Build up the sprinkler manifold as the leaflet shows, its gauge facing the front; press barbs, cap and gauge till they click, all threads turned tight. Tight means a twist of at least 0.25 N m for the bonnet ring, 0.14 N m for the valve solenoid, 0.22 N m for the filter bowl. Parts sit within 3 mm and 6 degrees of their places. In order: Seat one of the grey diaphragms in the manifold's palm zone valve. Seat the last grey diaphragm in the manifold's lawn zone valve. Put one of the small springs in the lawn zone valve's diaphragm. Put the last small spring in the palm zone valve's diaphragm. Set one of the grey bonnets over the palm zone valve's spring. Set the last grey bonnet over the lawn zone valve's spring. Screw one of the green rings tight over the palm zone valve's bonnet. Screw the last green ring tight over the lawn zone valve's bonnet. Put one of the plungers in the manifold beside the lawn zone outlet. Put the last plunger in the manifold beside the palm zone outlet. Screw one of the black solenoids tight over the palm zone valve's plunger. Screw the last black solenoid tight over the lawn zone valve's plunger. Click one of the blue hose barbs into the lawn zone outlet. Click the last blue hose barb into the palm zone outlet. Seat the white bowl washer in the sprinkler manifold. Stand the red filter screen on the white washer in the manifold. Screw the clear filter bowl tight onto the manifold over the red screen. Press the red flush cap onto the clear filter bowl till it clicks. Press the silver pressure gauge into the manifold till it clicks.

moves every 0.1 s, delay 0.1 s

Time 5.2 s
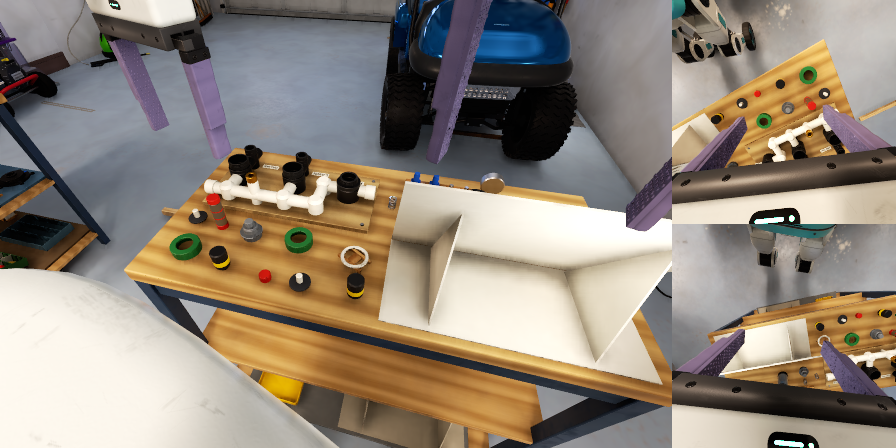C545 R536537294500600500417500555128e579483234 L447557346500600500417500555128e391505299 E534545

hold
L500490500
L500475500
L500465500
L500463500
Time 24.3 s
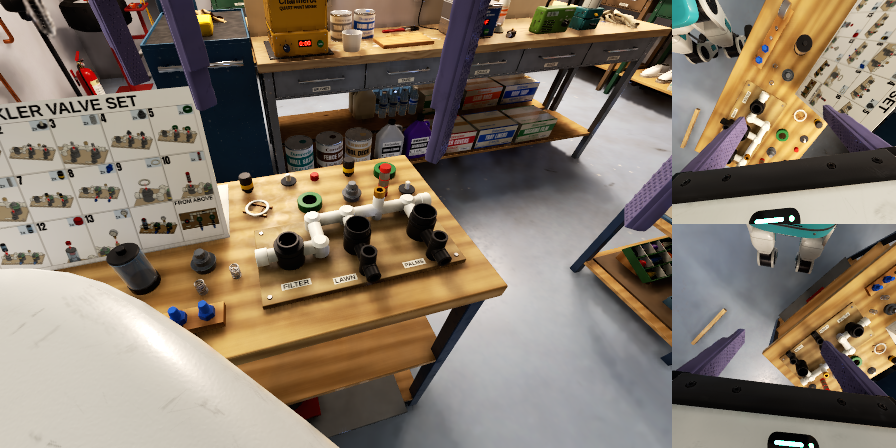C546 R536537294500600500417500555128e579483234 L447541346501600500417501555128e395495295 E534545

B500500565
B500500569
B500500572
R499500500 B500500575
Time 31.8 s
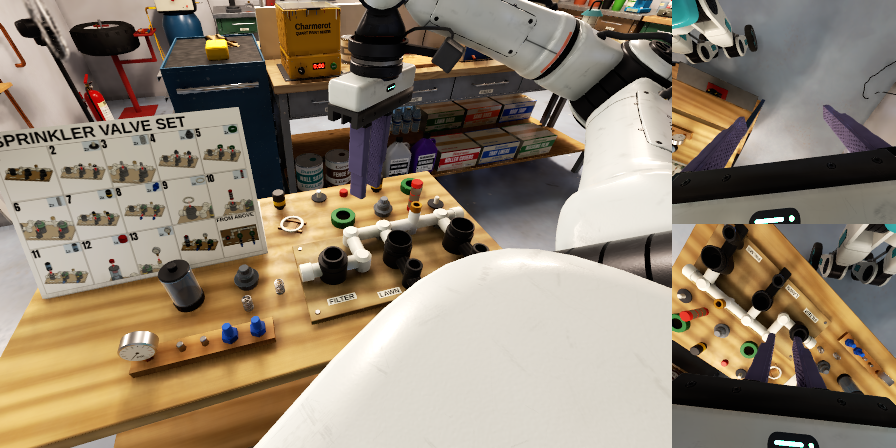C542 R514574350499600499436499423030e583532336 L377542186500600501436501423128e422496130 E450542

R535514537
R534515537
R534515537
R534516537
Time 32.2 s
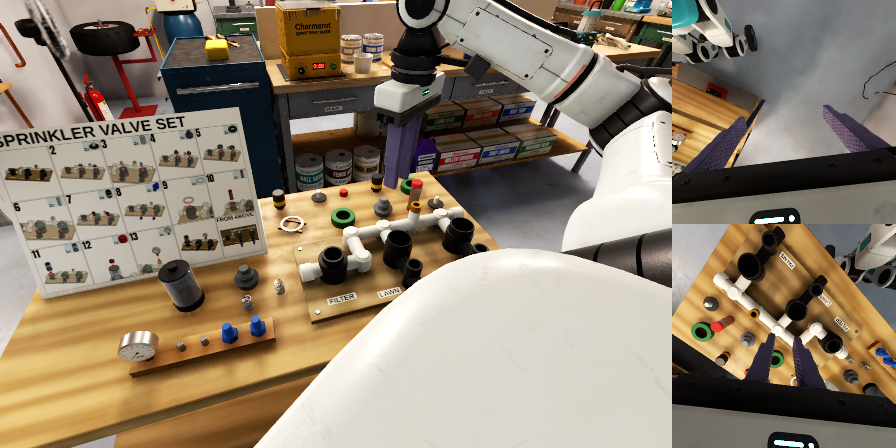C542 R531582368500600499436499423030e591540331 L377542186500600500436501423128e422496130 E450542

R534516537e505510496 Le500501500
R534517536
R533518536
R533522536
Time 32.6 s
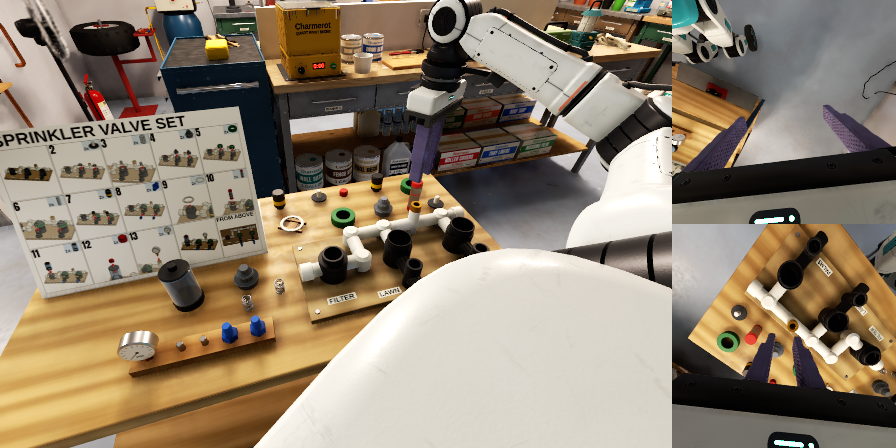C542 R544588382499600499436499423030e593543329 L377542186500600500436500423128e422496130 E450542

R532524535
R528527531
R523530526
R515528519
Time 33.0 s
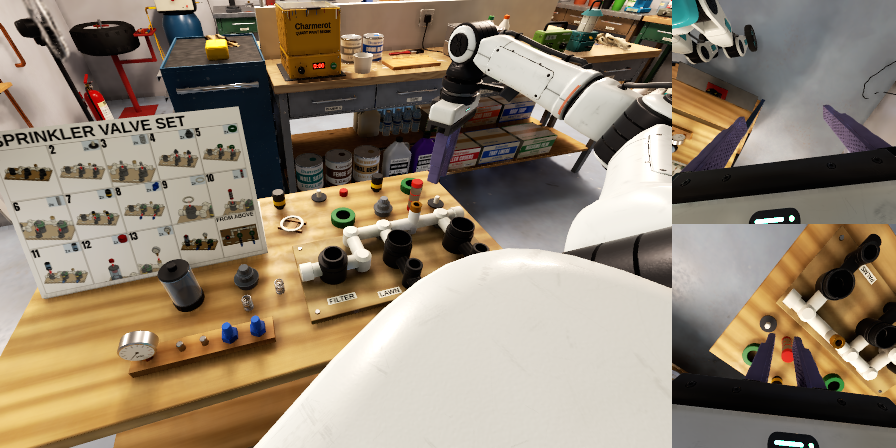C542 R559599396499600498436498423030e592542330 L377542186500600500436500423128e422496130 E450542

R508523511
R503513505
hold
R499500501
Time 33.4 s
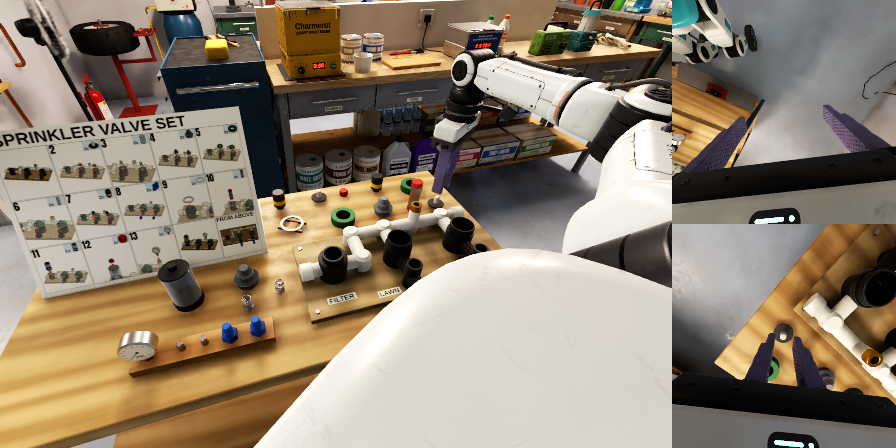C542 R563609401500600499436499423030e590541331 L377542186500600500436500423128e422496130 E450542

hold
hold
hold
R500508500
R500516499
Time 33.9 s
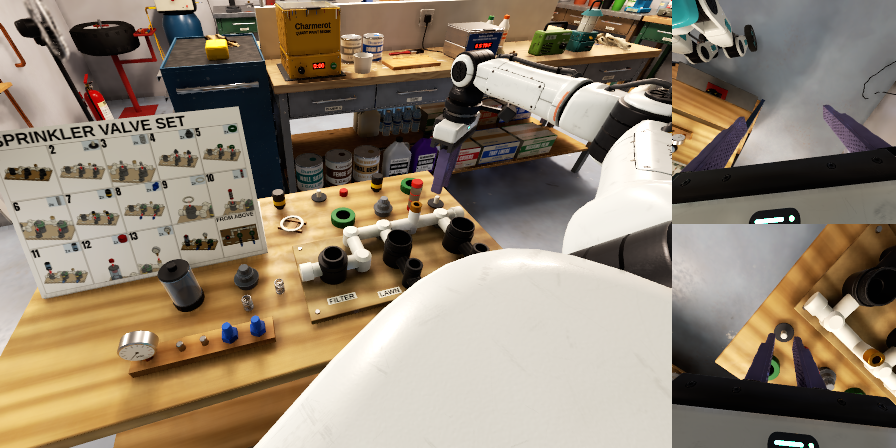C542 R563609401500600500436500423030e591541331 L377542186500600500436500423128e422496130 E450542

R501518500
R500515500
R500508500
hold
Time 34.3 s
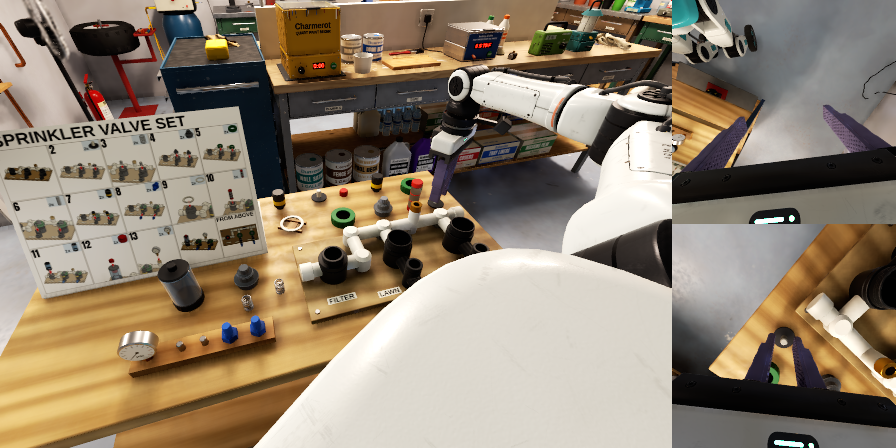C542 R563617401500600500436500423030e590541332 L377542186500600500436500423128e422496130 E450542

hold
R500500500500500500470
hold
hold
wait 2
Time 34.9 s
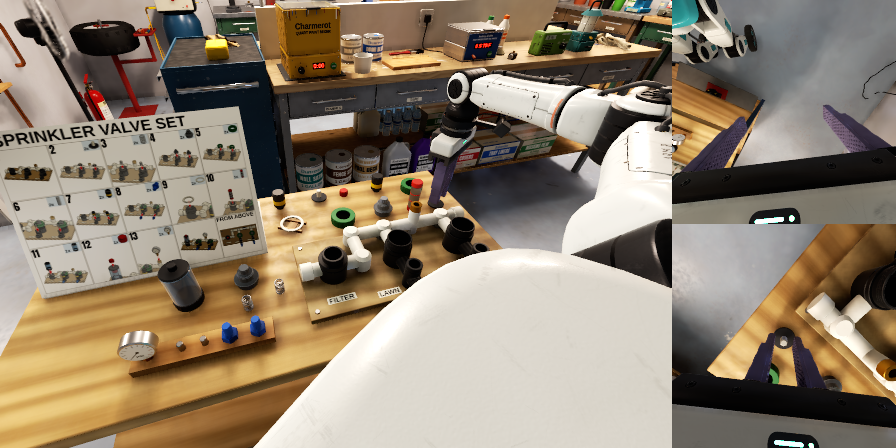C542 R563617401500600500436500423028e590541332 L377542186500600500436500423128e422496130 E450542

hold
R500498500
R499486499
R499473497
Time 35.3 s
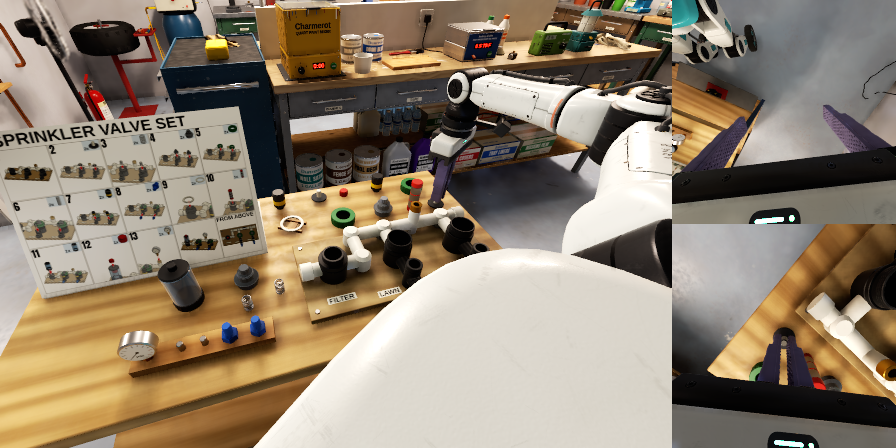C542 R563616401500600500436500423010e591541331 L377542186500600500436500423128e422496130 E450542

R498464489
R498462479500500500500
R499466469
R500473460
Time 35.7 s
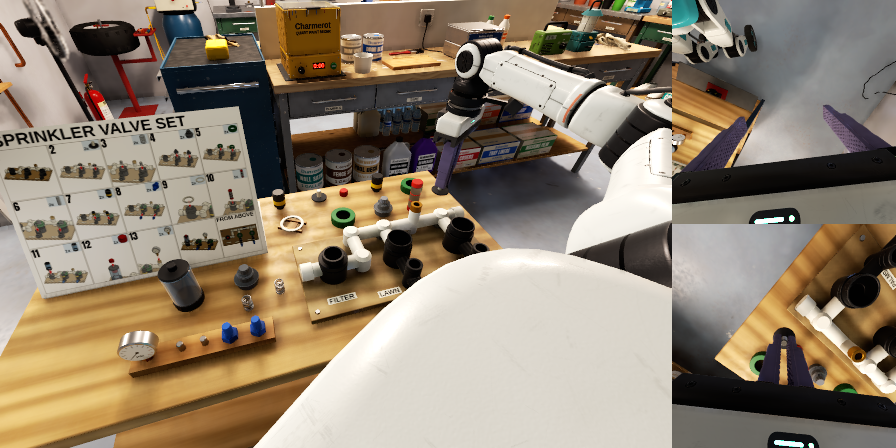C542 R563602396500600501436501423010e594543328 L377542186500600500436500423128e422496130 E450542

R501481454
R502488451e521511473
R502495453e520504473
R503501458e519498473
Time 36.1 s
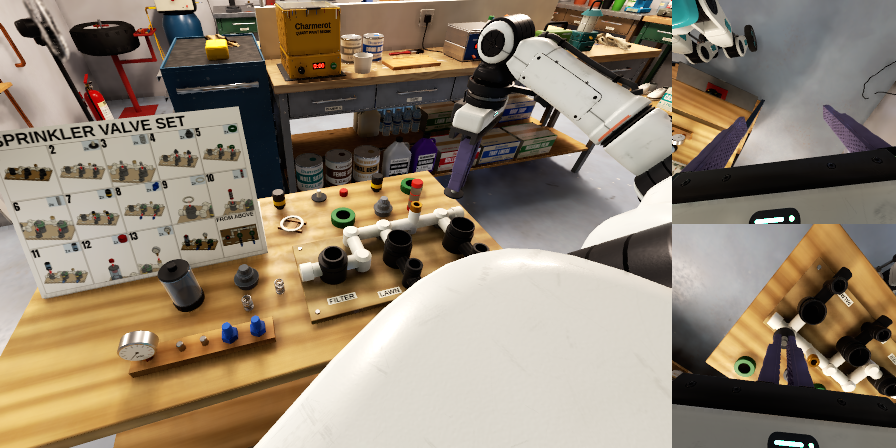C542 R563593377500600502436501423010e603550318 L377542186500600500436500423128e422496130 E450542

R502506469e515495478
R501508480e511495483
R500506490
hold
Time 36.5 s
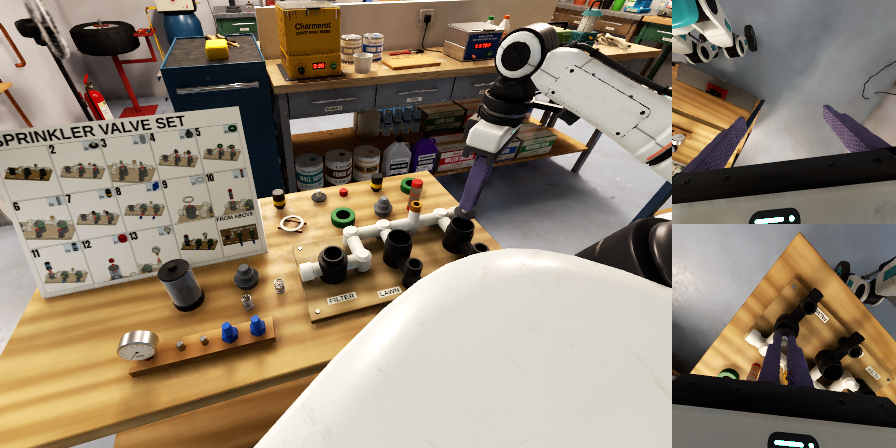C542 R564594364500600501436501423010e610549308 L377542186500600500436500423128e422496130 E450542

hold
hold
R500511500e503494496
R501521500e504492494
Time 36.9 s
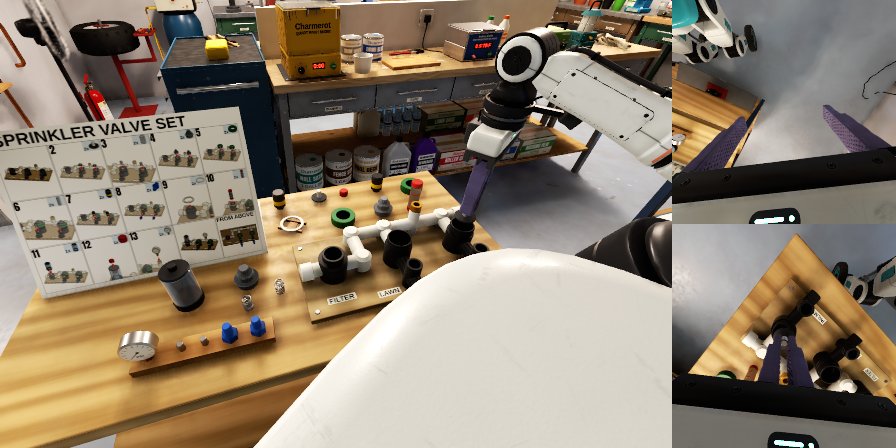C542 R564596363500600500436500423010e610549307 L377542186500600500436500423128e422496130 E450542

R501521500e503495495
R500516500e502500496
R500509500e501501498
hold
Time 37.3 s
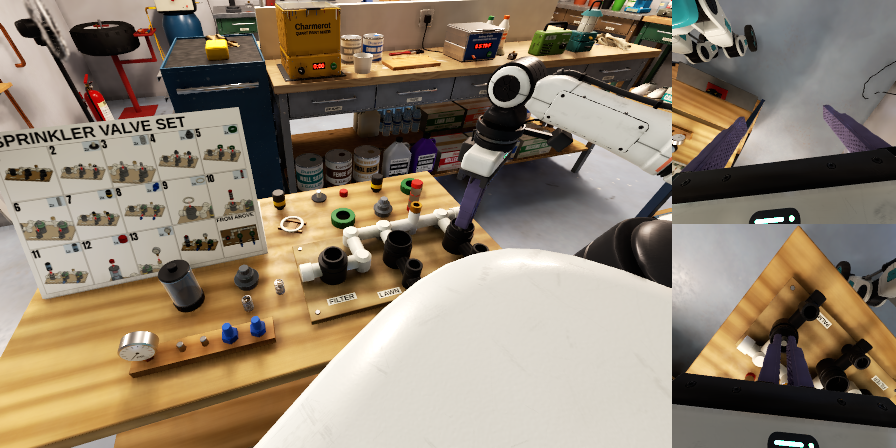C542 R564605363500600500436500423010e612547305 L377542186500600500436500423128e422497130 E450542

hold
hold
R500500500500500500520
hold
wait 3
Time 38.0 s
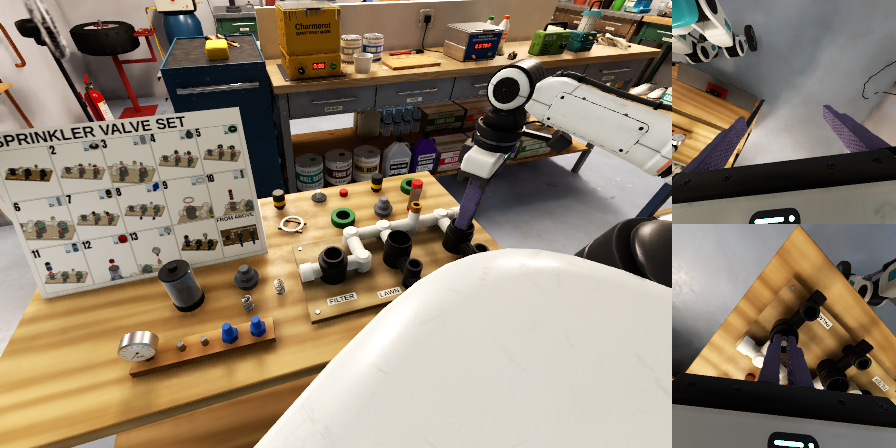C542 R564604363500600500436500423018e612547305 L377542186500600500436500423128e422496130 E450542

hold
R500498500
R498493501
R495487503
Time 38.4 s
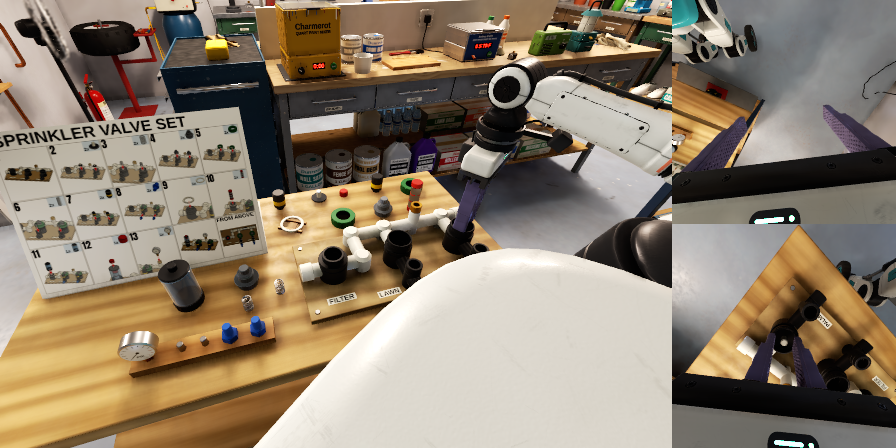C542 R564603363500600500436500423030e612547306 L377542186500600500436500423128e422497130 E450542

R486485508
R475486514
R466489519
R459491523
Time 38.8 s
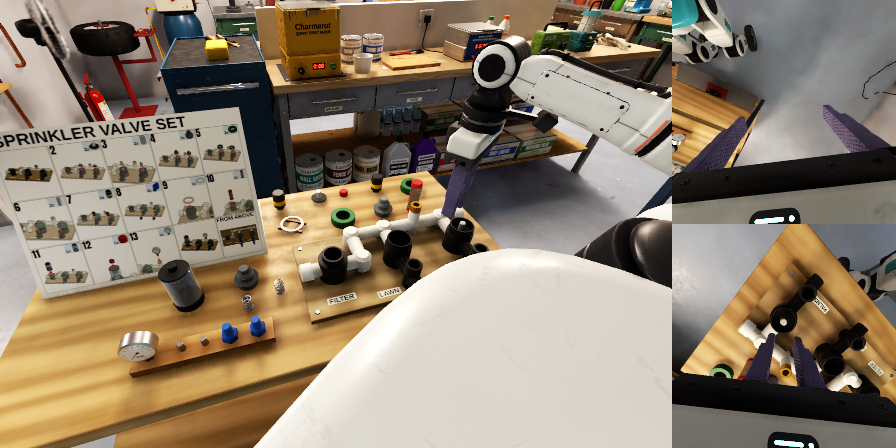C542 R556598367500600500436500423030e608545312 L377542186500600500436500423128e422497130 E450542

R455493525
R455496525
R456499526
R456501527
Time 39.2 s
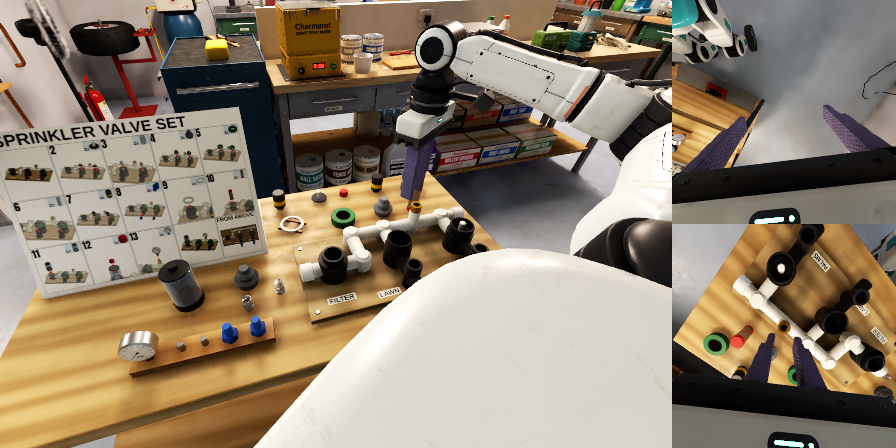C542 R537595378500600500436500423030e595540328 L377542186500600500436500423128e422496130 E450542

R456504526
R456506526
R456508527e456493520
R457510527e453493518
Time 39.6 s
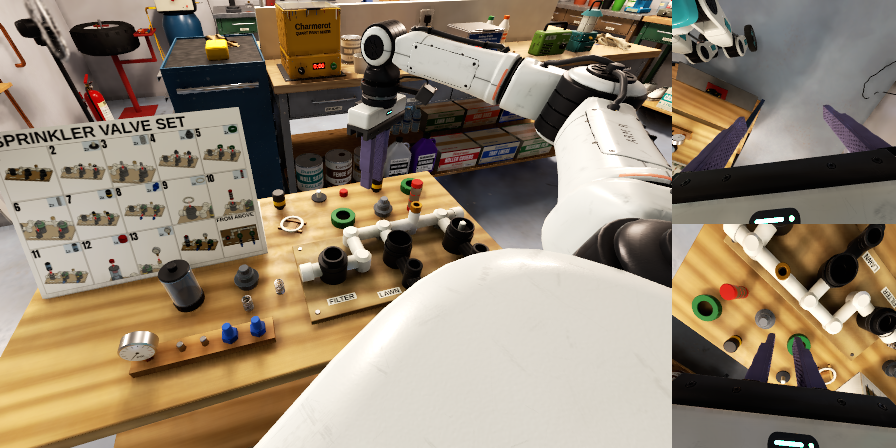C542 R514598391500600499436499423030e571536343 L377542186500600500436500423128e422497130 E450542

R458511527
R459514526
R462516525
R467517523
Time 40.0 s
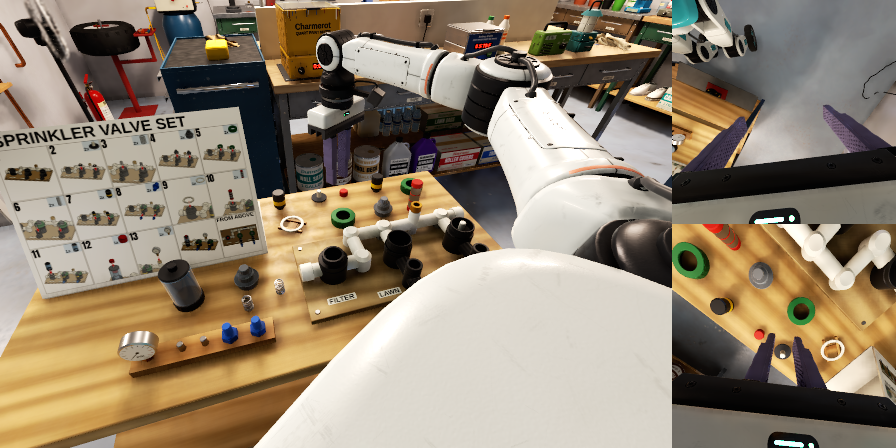C542 R498603401500600499436499423030e553536347 L377542186500600500436500423128e422496130 E450542

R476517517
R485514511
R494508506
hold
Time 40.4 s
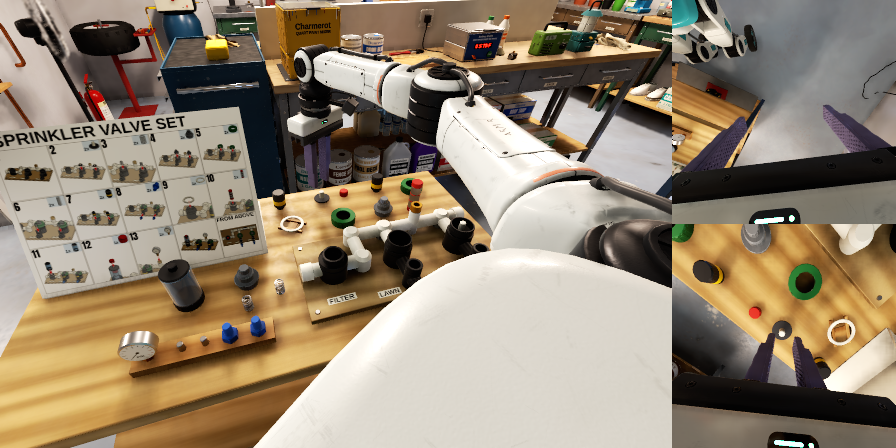C542 R488609407500600500436500423030e534539347 L377542186500600500436500423128e422496130 E450542

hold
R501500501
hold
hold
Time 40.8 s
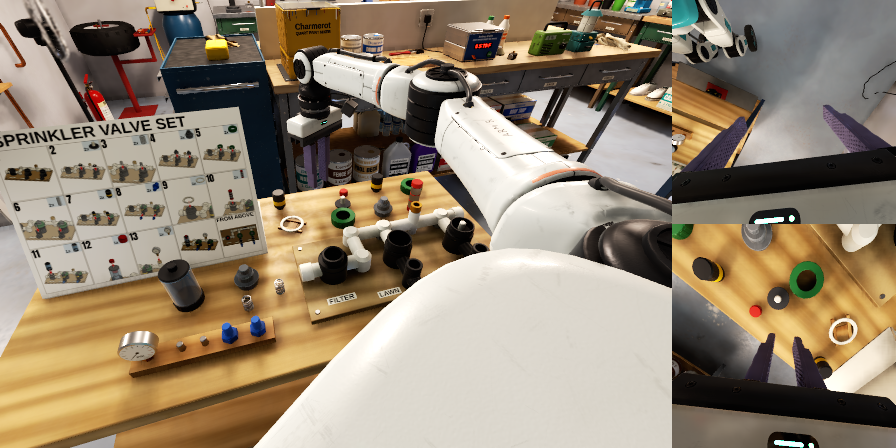C542 R488609407500600500436500423030e534539347 L377542186500600500436500423128e422496130 E450542

R510494496500514500500
R521488492500527500500e533491501
R529490489500533500500
R529498487499534500500
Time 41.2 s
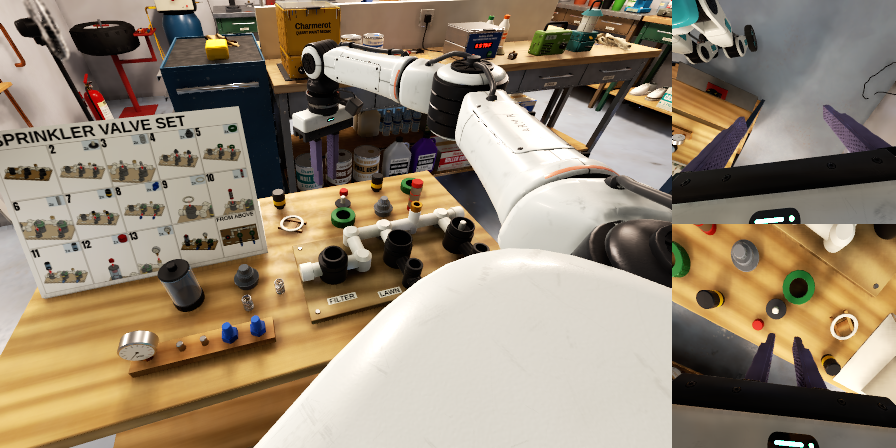C542 R494606405500600501418500442030e541537348 L377542186500600500436500423128e422496130 E450542

R523507489499530500500
R516512493499524500500
R508509496499514500500
R503503499500505500500
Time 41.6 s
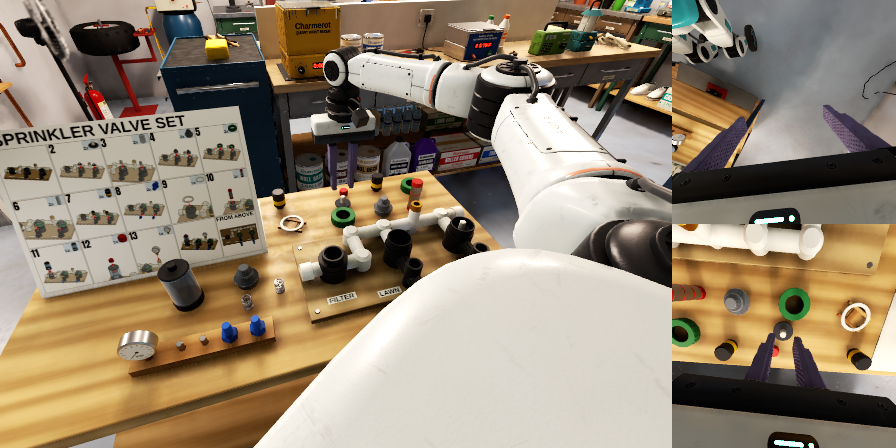C542 R504609401500600500402500480030e555538347 L377542186500600500436500423128e422496130 E450542

R500500500
hold
R500501500
R500509500
R500516499
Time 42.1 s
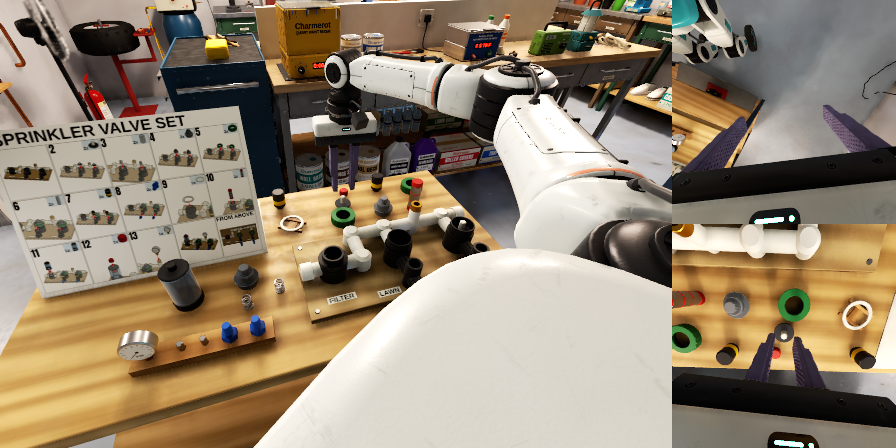C542 R504610401500600500402500482030e556539347 L377542186500600500436500423128e422496130 E450542

R500517499
R500514500
R500508500
hold
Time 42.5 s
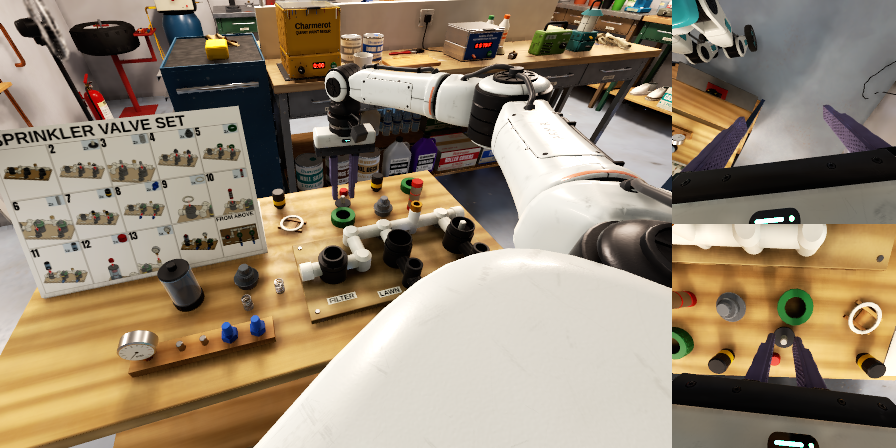C542 R504617401500600500402500482030e556541347 L377542186500600500436500423128e422496130 E450542

R500500500
hold
R500500500500500500470
hold
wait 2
